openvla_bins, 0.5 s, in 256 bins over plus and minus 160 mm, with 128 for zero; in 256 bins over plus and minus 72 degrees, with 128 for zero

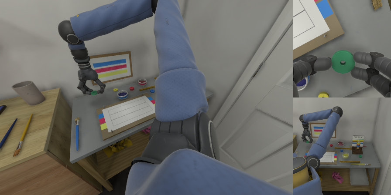R -355 -30 670, -1 80 60, -100 -2 1, 34, tips 0 -30 159, 15 28 160, -15 27 159. Base. Head -63 37. Camera 504, 0 -79 -61

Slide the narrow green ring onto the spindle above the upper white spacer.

210 87 147 129 118 121 33 128 128 128 128 128 128 128 128 128 128 128 128 128 128
